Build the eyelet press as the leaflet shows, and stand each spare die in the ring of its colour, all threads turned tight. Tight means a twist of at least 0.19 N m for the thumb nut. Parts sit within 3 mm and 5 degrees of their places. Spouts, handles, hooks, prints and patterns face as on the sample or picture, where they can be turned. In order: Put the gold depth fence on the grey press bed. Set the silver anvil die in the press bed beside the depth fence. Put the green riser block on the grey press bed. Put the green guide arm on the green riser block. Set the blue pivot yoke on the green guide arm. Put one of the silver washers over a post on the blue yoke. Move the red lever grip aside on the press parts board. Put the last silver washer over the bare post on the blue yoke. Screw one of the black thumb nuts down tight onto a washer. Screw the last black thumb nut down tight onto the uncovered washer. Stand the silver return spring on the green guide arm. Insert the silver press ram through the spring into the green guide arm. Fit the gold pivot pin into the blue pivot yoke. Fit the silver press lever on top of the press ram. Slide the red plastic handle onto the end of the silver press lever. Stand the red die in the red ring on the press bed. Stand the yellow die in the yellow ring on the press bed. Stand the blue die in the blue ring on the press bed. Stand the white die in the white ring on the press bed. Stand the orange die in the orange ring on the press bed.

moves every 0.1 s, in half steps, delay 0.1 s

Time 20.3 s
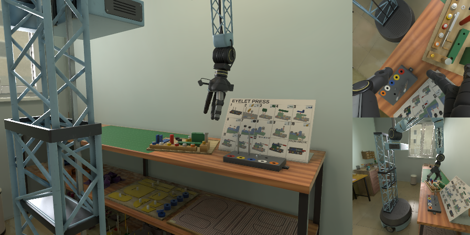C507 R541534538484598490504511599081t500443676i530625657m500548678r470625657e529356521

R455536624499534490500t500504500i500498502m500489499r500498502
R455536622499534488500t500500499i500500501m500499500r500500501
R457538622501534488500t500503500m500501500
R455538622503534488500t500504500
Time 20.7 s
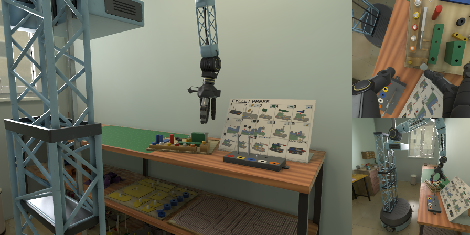C507 R533541561489599490527513595072t500447676i530624657m500542678r470624657e519363537

R455538622505536489500
R456536620507536489500i500501499r500501499
R456538618511534489500
R461540608511530489500
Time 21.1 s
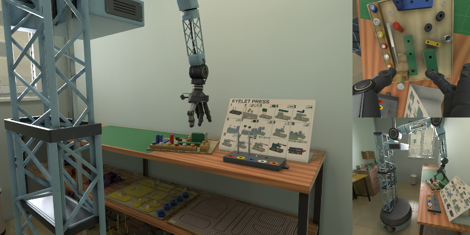C507 R524549587494600495552508585073t500450676i530623658m500546678r470623658e503372554

R470542587509524489500
R477540562507518493500
R488532535505510495500
R496522514
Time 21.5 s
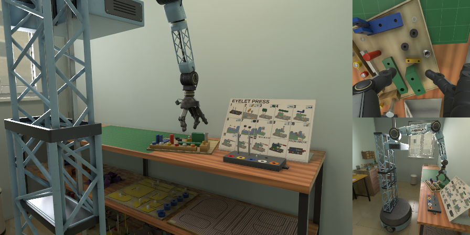C507 R517558606500600500567499574073t500450676i530623658m500547678r470623658e490383565

hold
hold
hold
hold
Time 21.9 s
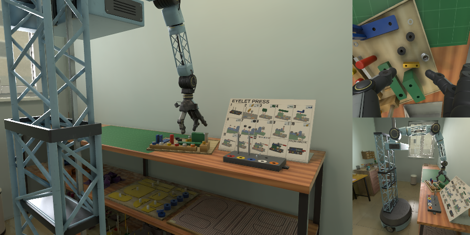C507 R516561608502600502568498573073t500450676i530623658m500547678r470623658e488386566

R502504500
R502510500500498500500
R504520498500494502500
R504528498500494502500
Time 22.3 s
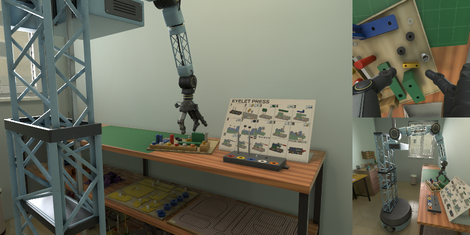C507 R517562608502600502568498574073t500450676i530623658m500547678r470623658e489388566

R502536498500496500500
R500538500
R500536500
R500532500
